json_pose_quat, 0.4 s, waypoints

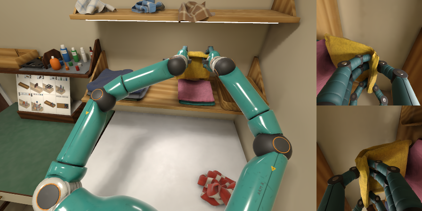R 787 -89 1308, 91 35 -20, -20 -4 -98, 3, tips 0 -20 145, 12 1 144, -12 0 146. L 755 8 1314, 98 4 -19, 19 4 98, 2, tips 0 16 146, 12 -3 145, -12 -3 146. Base. Camera -29 -133 1601, 75 28 -60, 34 -94 -1
{"right": {"position": [0.787, -0.089, 1.308], "rotation": [0.526, -0.632, 0.450, -0.349], "gripper": 0.003, "thumb": [0.000, -0.020, 0.145], "index": [0.012, 0.001, 0.144], "middle": [-0.012, 0.000, 0.146]}, "left": {"position": [0.755, 0.008, 1.314], "rotation": [0.447, 0.524, 0.567, 0.452], "gripper": 0.002, "thumb": [0.000, 0.016, 0.146], "index": [0.012, -0.003, 0.145], "middle": [-0.012, -0.003, 0.146]}, "base": [0.000, 0.000, 0.000]}

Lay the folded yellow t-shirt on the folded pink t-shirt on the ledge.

{"right": {"position": [0.690, -0.109, 1.242], "rotation": [0.462, -0.676, 0.496, -0.289], "gripper": 0.000, "thumb": [0.000, 0.009, 0.131], "index": [0.012, -0.017, 0.135], "middle": [-0.012, -0.022, 0.134]}, "left": {"position": [0.660, -0.011, 1.243], "rotation": [0.392, 0.560, 0.622, 0.382], "gripper": 0.000, "thumb": [0.000, -0.014, 0.129], "index": [0.012, 0.017, 0.134], "middle": [-0.012, 0.018, 0.134]}}
